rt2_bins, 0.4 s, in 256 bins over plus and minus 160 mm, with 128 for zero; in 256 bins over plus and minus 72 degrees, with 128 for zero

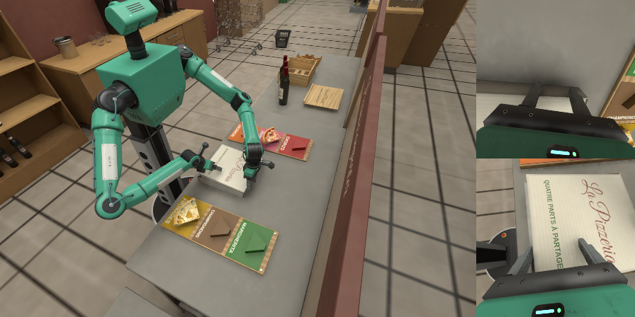R 383 -64 72, 12 57 -81, 99 -2 14, 92. L 614 -65 43, 0 -17 -99, -2 -99 17, 56. Base. Camera 916 -741 984, -34 62 -71, 90 43 -5

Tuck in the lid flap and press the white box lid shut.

0 124 128 124 129 143 128 46 128 128 128 128 128 128 125 128 128 128
